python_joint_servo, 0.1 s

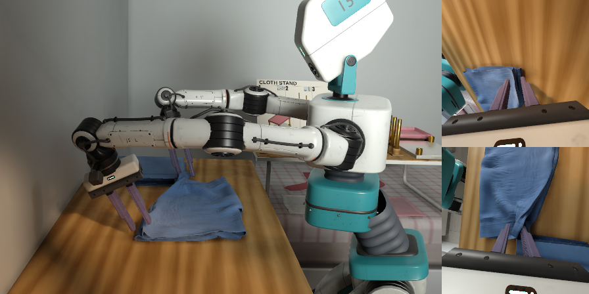R joints 96 3 -99 33 -59 104 -70, 532 -57 825, -38 19 -91, 91 24 -33, 30. L joints 104 44 -118 46 132 -102 112, 502 372 820, -30 -38 -88, 86 29 -42, 30. Torso joints 198. Base. Camera -8 1511 1288, 26 -94 -22, -96 -27 4
right.servo_j([1.678, 0.053, -1.722, 0.582, -1.023, 1.815, -1.215])
right.gripper.move(0.030)
left.servo_j([1.816, 0.771, -2.061, 0.809, 2.311, -1.788, 1.958])
left.gripper.move(0.030)
torso.move(0.198)
base.move(0.000, 0.000, 0.000)

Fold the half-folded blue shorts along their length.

right.servo_j([1.695, 0.019, -1.719, 0.497, -1.024, 1.860, -1.252])
left.servo_j([1.823, 0.745, -2.052, 0.740, 2.306, -1.836, 1.936])
